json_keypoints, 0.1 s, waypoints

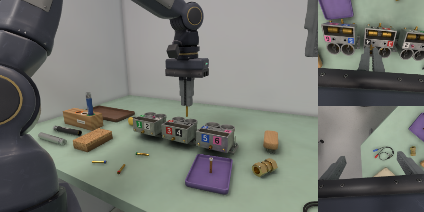R 439 -44 288, 0 0 -100, 0 100 0, 110. L 446 386 137, 0 0 -100, -65 76 0, 6. Camera 212 -166 294, 25 93 -27, 96 -27 -4
{"right": {"points": [439.0, -44.3, 407.7, 438.8, -109.5, 287.8, 438.7, 20.5, 287.7]}, "left": {"points": [445.6, 386.2, 257.5, 437.3, 395.9, 137.4, 454.2, 376.3, 137.5]}}

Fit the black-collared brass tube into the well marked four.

{"right": {"points": [438.6, -44.7, 407.3, 438.5, -109.8, 287.4, 438.4, 20.2, 287.3]}, "left": {"points": [441.5, 392.5, 241.3, 434.5, 399.7, 121.3, 447.5, 384.5, 121.3]}}
